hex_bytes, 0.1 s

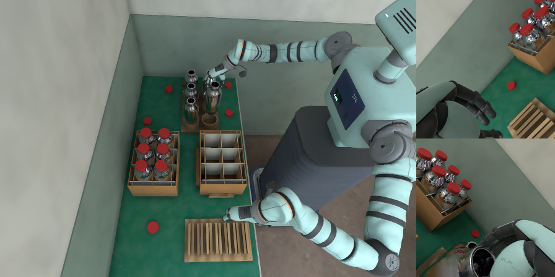R 74 766 771, 0 100 0, -100 0 -9, 33, tips 13 13 104, 22 59 105, 4 59 105. L 132 774 195, 0 100 -1, 100 0 3, 16, tips 12 -26 105, 20 -54 105, 5 -54 106. Base. Camera 1086, 5 84 54, 100 -6 0

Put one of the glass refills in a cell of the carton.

9137CD7E38067FD796C52800800800800800800800800800800800800800800800CFB800800800800800800800800800800800800
